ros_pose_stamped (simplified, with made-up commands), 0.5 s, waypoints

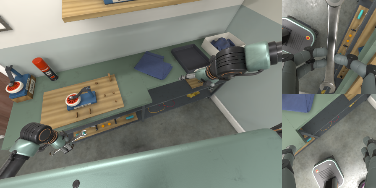R 419 -340 1127, 40 -12 -91, -43 -90 -7, 126, tips 0 -75 146, 12 74 147, -12 74 147. L 295 364 890, 0 0 -100, 89 45 0, 10, tips 0 17 130, 12 -10 131, -12 -11 131. Base. Camera 120 -12 1574, 52 -9 -85, -17 -99 0
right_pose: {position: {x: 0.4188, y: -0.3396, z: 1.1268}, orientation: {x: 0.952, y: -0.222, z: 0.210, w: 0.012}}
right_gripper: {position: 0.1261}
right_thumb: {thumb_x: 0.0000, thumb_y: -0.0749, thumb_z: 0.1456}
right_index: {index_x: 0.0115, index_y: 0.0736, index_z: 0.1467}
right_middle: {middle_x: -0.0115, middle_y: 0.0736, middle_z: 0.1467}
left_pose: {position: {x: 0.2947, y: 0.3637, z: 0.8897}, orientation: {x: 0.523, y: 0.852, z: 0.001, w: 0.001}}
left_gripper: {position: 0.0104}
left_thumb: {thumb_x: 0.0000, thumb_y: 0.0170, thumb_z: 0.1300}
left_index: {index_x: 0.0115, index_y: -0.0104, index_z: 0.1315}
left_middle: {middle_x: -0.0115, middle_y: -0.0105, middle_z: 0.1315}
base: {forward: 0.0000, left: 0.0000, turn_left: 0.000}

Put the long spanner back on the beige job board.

right_pose: {position: {x: 0.4187, y: -0.3400, z: 1.1273}, orientation: {x: 0.952, y: -0.222, z: 0.210, w: 0.012}}
left_pose: {position: {x: 0.4599, y: 0.3262, z: 0.8932}, orientation: {x: 0.612, y: 0.790, z: -0.012, w: -0.011}}
left_gripper: {position: 0.0000}
left_thumb: {thumb_x: 0.0000, thumb_y: 0.0102, thumb_z: 0.1261}
left_index: {index_x: 0.0115, index_y: -0.0055, index_z: 0.1289}
left_middle: {middle_x: -0.0115, middle_y: -0.0056, middle_z: 0.1291}
base: {forward: -0.0001, left: 0.0000, turn_left: 0.000}
